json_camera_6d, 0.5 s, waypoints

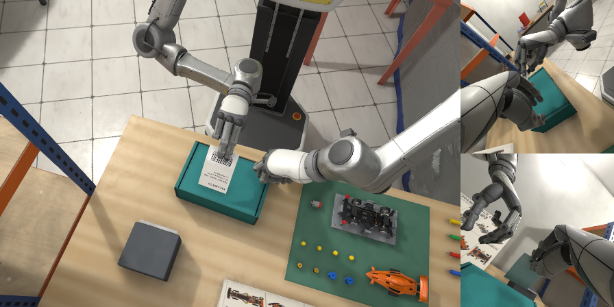R -13 0 796, -32 94 13, -10 10 -99, 0, tips 17 42 134, 26 54 135, 7 54 135, -11 47 60. L 111 56 796, -8 45 89, 94 33 -9, 26, tips 15 -30 134, 26 -72 135, 6 -72 135, -11 -44 71. Base. Camera 1747, 7 -42 -90
{"right": {"position": [-0.013, 0.000, 0.796], "rotation": [0.943, 0.329, -0.057, -0.096, 0.103, -0.990], "gripper": 0.000, "thumb": [0.017, 0.042, 0.134], "index": [0.026, 0.054, 0.135], "middle": [0.007, 0.054, 0.135], "ring": [-0.011, 0.047, 0.060]}, "left": {"position": [0.111, 0.056, 0.796], "rotation": [0.338, -0.827, 0.449, 0.938, 0.334, -0.090], "gripper": 0.026, "thumb": [0.015, -0.030, 0.134], "index": [0.026, -0.072, 0.135], "middle": [0.006, -0.072, 0.135], "ring": [-0.011, -0.044, 0.071]}, "base": [0.000, 0.000, 0.000]}

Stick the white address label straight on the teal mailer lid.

{"right": {"position": [0.011, -0.015, 0.813], "rotation": [0.942, 0.331, -0.058, -0.074, 0.035, -0.997], "gripper": 0.000, "thumb": [0.015, 0.051, 0.131], "index": [0.024, 0.048, 0.133], "middle": [0.007, 0.050, 0.133], "ring": [-0.011, 0.046, 0.060]}, "left": {"position": [0.111, 0.056, 0.796], "rotation": [0.338, -0.827, 0.449, 0.938, 0.334, -0.090], "gripper": 0.026, "thumb": [0.015, -0.030, 0.134], "index": [0.026, -0.072, 0.135], "middle": [0.006, -0.072, 0.135], "ring": [-0.011, -0.044, 0.072]}, "base": [0.000, 0.000, 0.000]}
